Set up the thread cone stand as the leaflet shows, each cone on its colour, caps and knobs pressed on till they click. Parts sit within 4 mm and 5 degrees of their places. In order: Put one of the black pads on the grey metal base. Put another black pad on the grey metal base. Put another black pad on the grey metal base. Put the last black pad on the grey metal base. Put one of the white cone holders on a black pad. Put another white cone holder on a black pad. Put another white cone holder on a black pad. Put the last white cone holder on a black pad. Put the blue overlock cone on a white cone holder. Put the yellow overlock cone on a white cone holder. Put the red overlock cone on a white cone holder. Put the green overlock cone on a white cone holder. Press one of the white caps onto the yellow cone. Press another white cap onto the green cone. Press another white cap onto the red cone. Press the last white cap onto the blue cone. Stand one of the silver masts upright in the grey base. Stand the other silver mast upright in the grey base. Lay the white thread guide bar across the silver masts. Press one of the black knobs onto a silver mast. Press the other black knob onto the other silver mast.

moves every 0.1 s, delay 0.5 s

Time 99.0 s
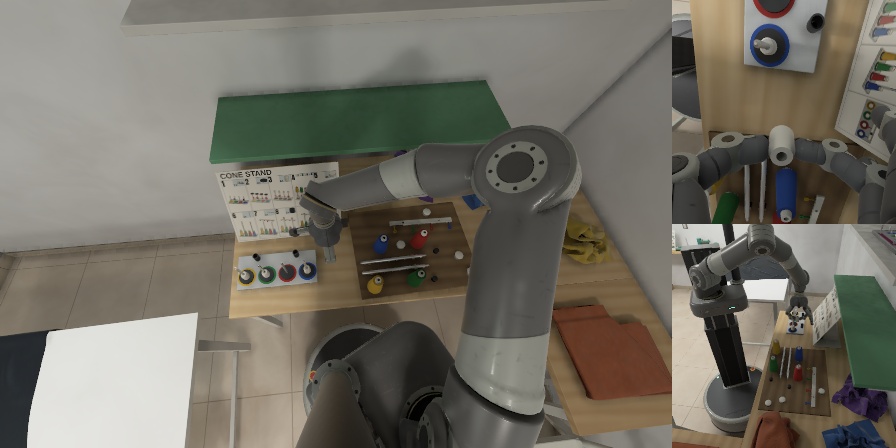C564 R489695328503600499482501598019t500476657i530594676m500518659r470594676e557562301 E559564

R487501494
hold
hold
hold
R500503502501500501500
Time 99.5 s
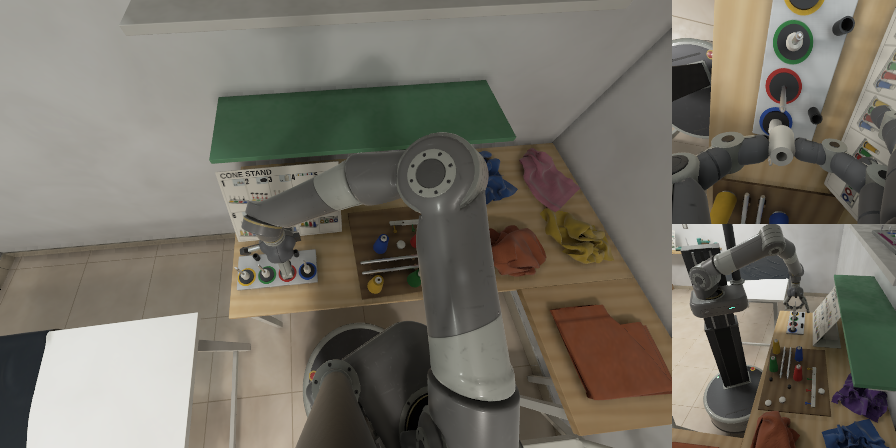C564 R457696317501600500473500596019t500476657i530594676m500518659r470594676e535568304 E559564

R500508503502500501500
R500510501
R500510500
R500509500
R500510500
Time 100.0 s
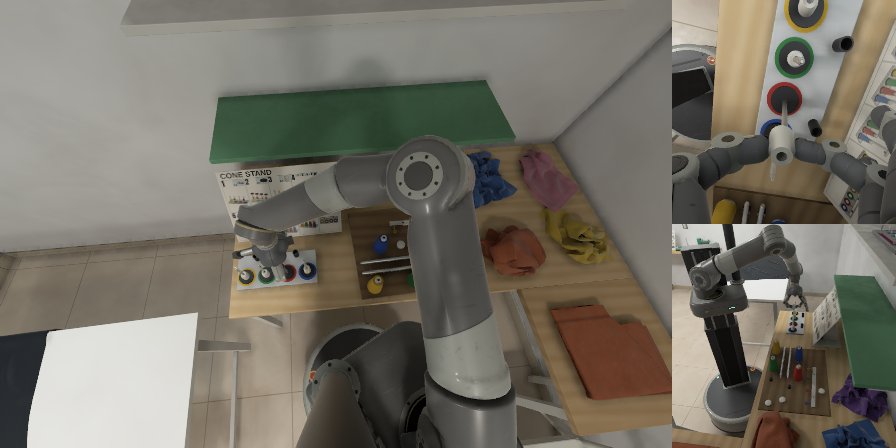C564 R453697315500600500473500596019t500476657i530594676m500518659r470594676e532569304 E559564

R500515500
R500523500
R501533500e493523507
R500540500e491528508
R500539500e491528507
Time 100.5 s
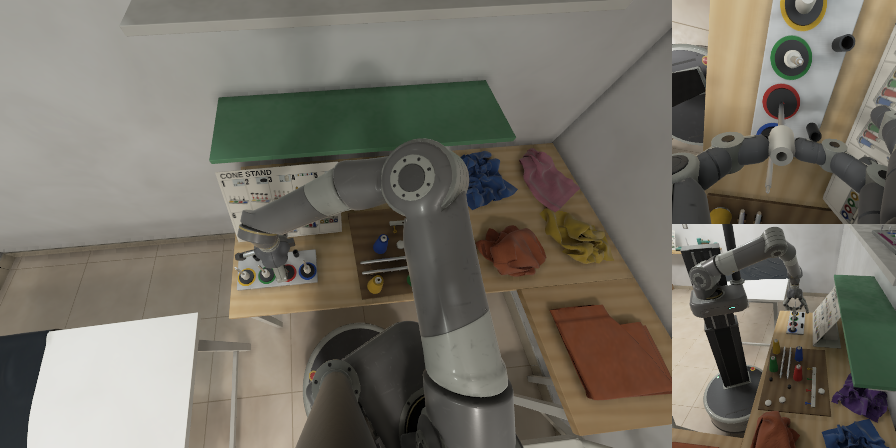C564 R453702316499600501473499596019t500476657i530594676m500518659r470594676e531572305 E559564

R500533499
R500523499
R500514500
R501507500
hold
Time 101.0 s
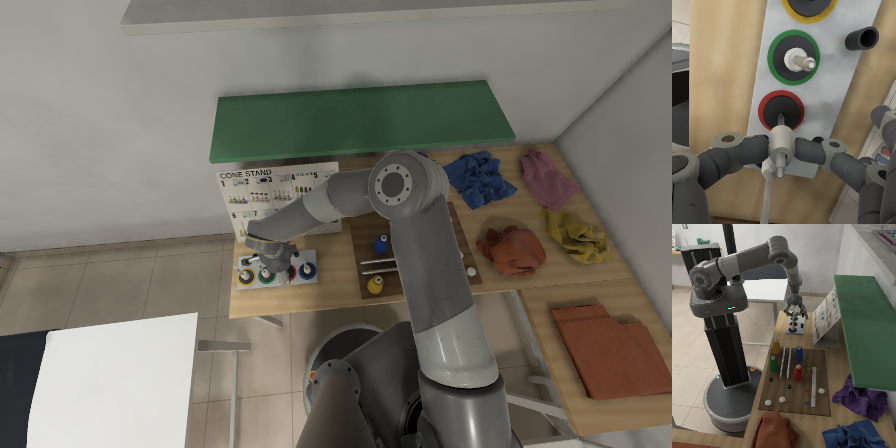C564 R453717316499600501473499596019t500476657i530594676m500518659r470594676e527582308 E559564

hold
hold
Rt500502499m500496498
Rt500500501m500499500
Rt500498500m500501500
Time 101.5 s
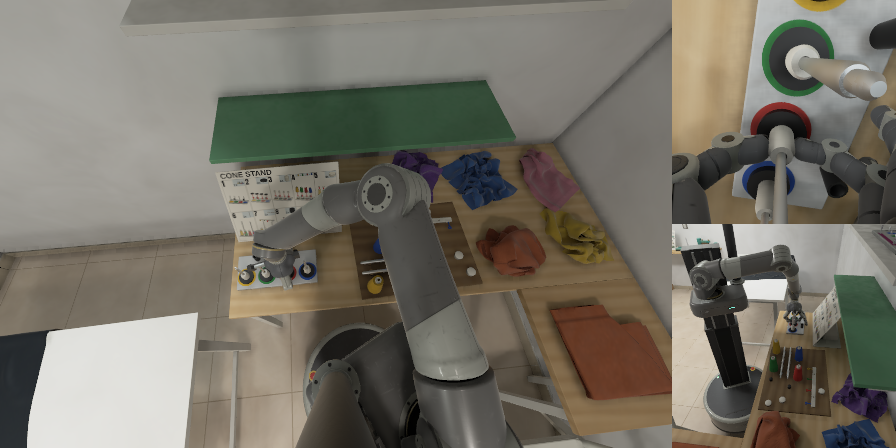C564 R453729316499600501473499596019t500476657i530594676m500518659r470594676e524590309 E559564

Rt500497500m500503500
Rt500496500m500504500
Rt500494500i500509496m500508500r500509496
Rt500496500i500519490r500519490
Rt500498500i500518490r500518490
Ri500516490r500516490
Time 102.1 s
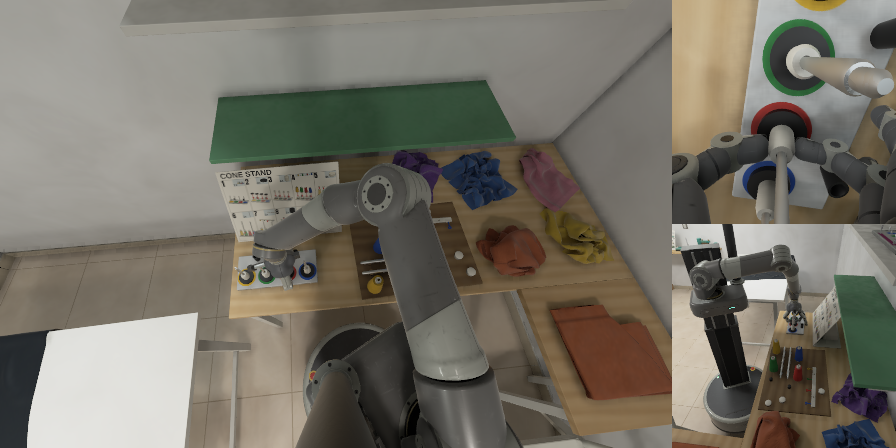C564 R453729316499600501473498596022t500474658i530594676m500519660r470594676e524590309 E559564

R500500500i500513491r500513490
R502494500t500494501i500510492m500507500r500511492
R506483500500499500500t500492504i500508494m500510505r500508494
R521475502499499500500
R542474503498499500500r500501499
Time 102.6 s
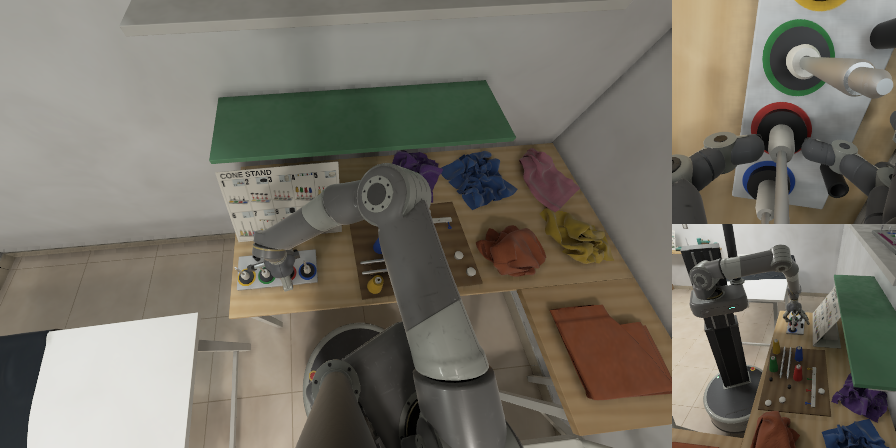C564 R453729316499600501473498596034t500469657i530611667m500527660r470611667e524590309 E559564

R556477507497498500500m500502501e550476498
R561483513497498499500e553481496
R562487518498498499500r500502498e551485494
R562489521498498499500
R563489522t500499500
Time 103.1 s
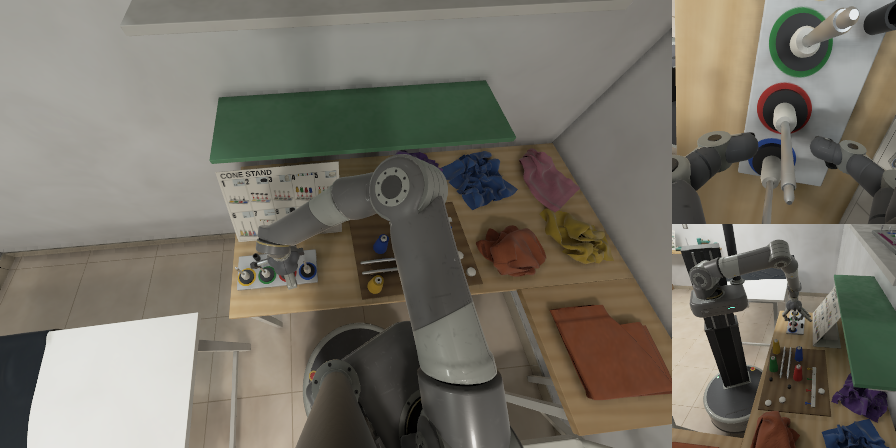C564 R460721317499600501472499596050t500463661i530624657m500536664r470624657e529584309 E559564

R563490522500499499500t500499500r500503497
R562490522e543490484
R561491521500498500500
R562492520501498500500
R561494518
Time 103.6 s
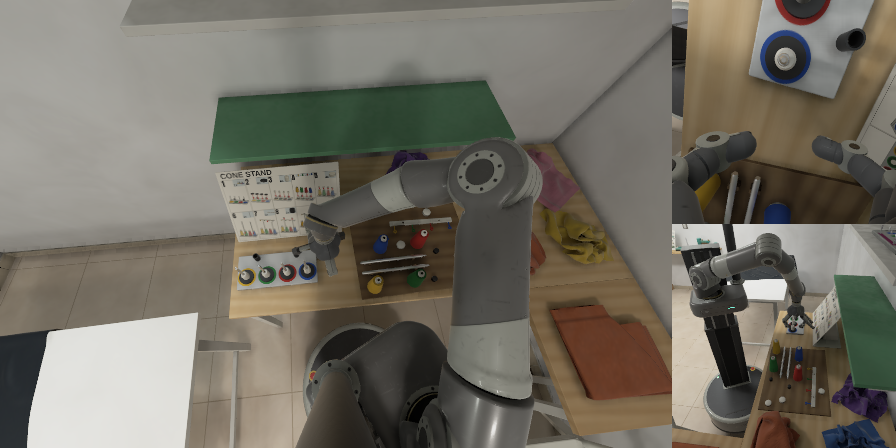C564 R494712325500600497468502595053t500462662i530624657m500537665r470622659e557573306 E559564

R551495514501499499500r500504496
R537497510e521499488
R521499506
R508500502
hold
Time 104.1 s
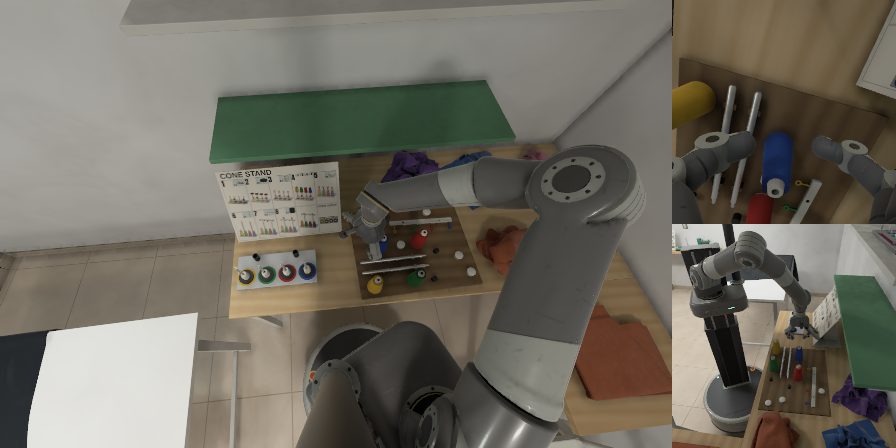C564 R528707337499600499465501594054t500461662i530624657m500537665r470622659e580567296 E559564

hold
hold
R500513500
R500526500
R500527500
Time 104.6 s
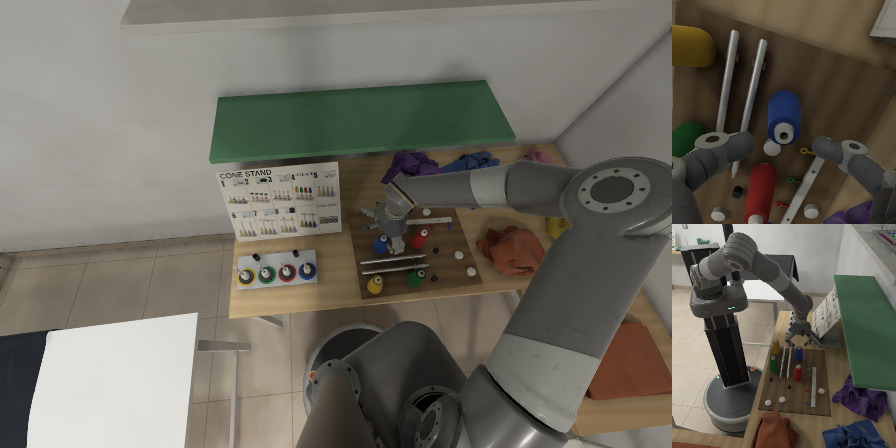C564 R543706341500600499464501593054t500461662i530624657m500537665r470622659e590566291 E559564

R500520501501500500500
R500510499
hold
hold
Rt500502497m500496495r500502498
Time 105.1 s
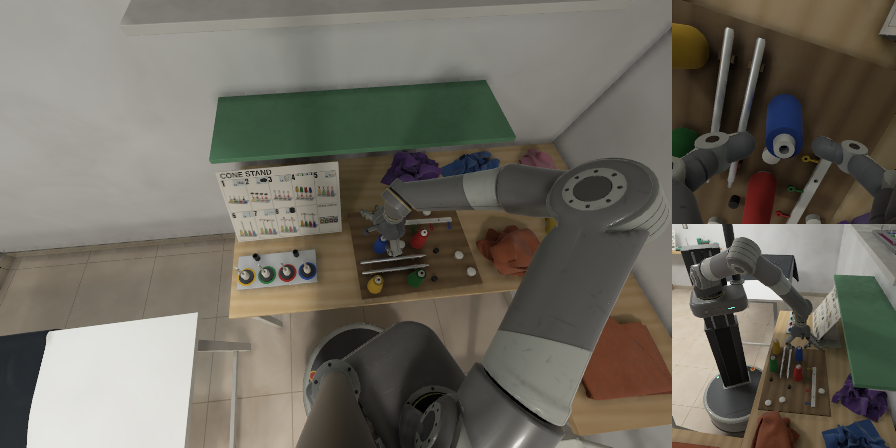C564 R542713341500600499464501593054t500461662i530624657m500537665r470622659e589570294 E559564

Rt500512496m500488496
R500500500
Rm500490499r500503497
Rt500501500m500498499
Rt500493503i500499501m500496498r500503497
Rt500496502i500496503m500493497r500500499
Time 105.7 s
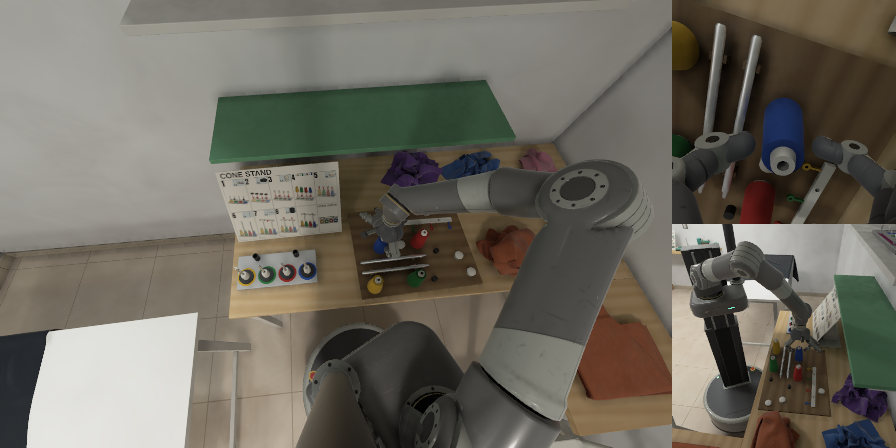C564 R542717341500600500464500593052t500461662i530624657m500536664r470622659e588573296 E559564

Rt500499501i500493506m500492496r500496503
Ri500493506m500495498r500493505
Rt500505496i500492506m500495499r500494504
Ri500492506r500496502
Ri500492506
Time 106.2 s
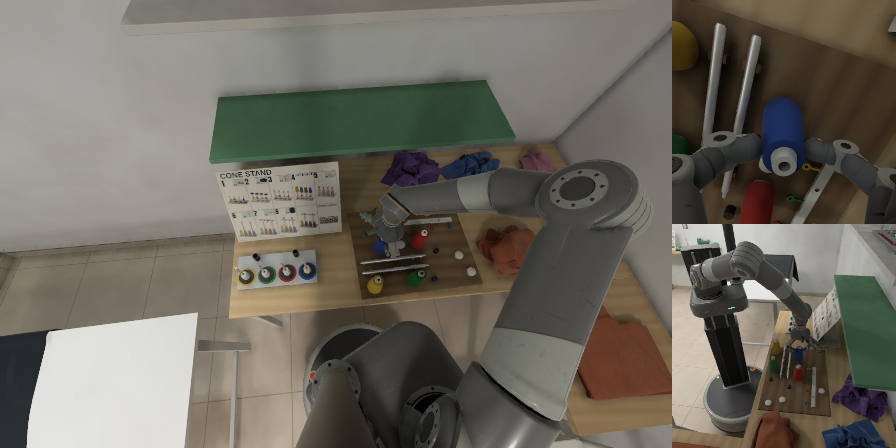C564 R542717341500600500464500593037t500468659i530624657m500528661r470621661e588573296 E559564

Rt500506497i500492505m500491498r500502499
R500498500i500492505
R497488499i500495503
R492475497i500494503
R475466493500499500500e491478493
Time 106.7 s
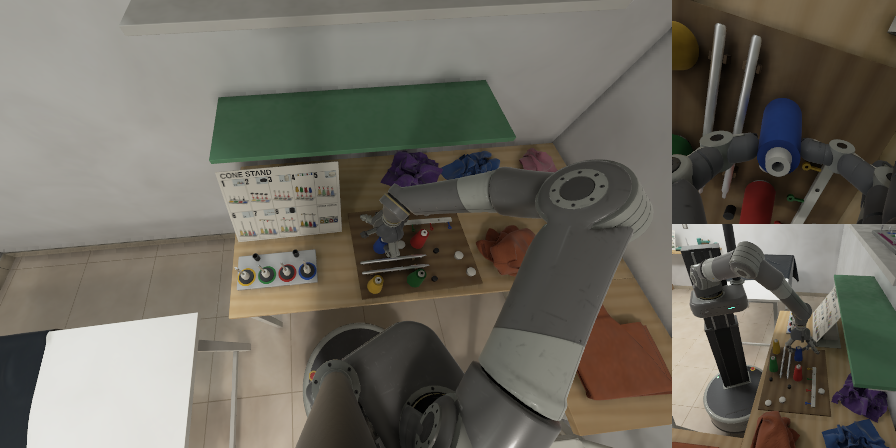C564 R542717341500600500464500593035t500466659i530614666m500524660r470606671e588573296 E559564

R457463488500498500500e482477496
R446465485i500495502e474478500
R442469483499498500500e469482503
R441472482499497500500i500495502e468485504
R441473482e468488503
